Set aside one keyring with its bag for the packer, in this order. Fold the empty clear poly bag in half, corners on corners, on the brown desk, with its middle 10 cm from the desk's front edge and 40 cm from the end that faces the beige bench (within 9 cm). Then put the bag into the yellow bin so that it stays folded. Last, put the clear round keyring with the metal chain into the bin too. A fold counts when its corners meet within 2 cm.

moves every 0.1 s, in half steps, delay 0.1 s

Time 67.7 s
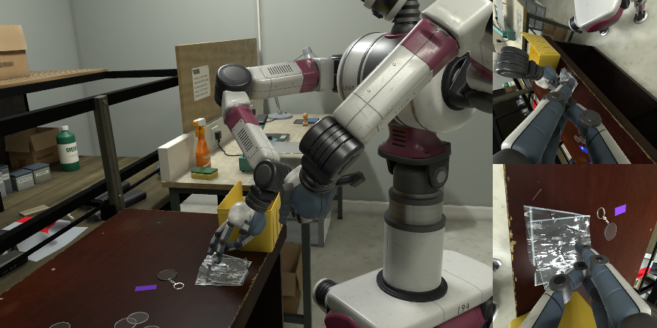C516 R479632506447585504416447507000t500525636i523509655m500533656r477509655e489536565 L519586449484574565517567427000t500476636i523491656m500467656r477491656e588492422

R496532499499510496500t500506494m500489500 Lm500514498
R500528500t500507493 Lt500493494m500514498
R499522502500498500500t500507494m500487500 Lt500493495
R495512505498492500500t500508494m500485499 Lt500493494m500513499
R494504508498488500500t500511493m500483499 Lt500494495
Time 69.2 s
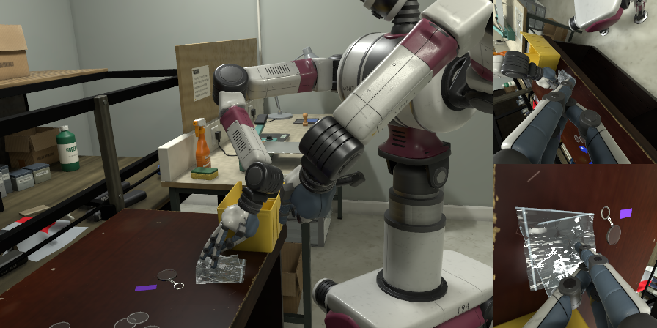C516 R476634510448586496415448495000t500528639i523509655m500538657r477509655e487536571 L519586449484574565517567427000t500475636i523491656m500468656r477491656e588492422

R510454491t500509492m500478499 Lt500494494m500514499
R511470493t500508493m500478499 Lt500494494
R505486497t500507494i500501500m500478498
Rt500508494m500479498 Lm500514499
hold
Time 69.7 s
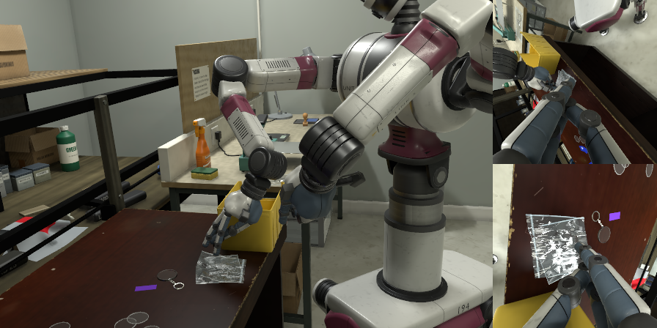C516 R478626508448586496415448495000t500528639i523509655m500537657r477509655e487530572 L519586449484574565517567427000t500475636i523491656m500467656r477491656e588492422

Rt500508493
Rt500507493
Rt500507493m500480499 Lt500493494
Rt500506493m500482499
Rt500507492m500481499 Lt500495496m500514498
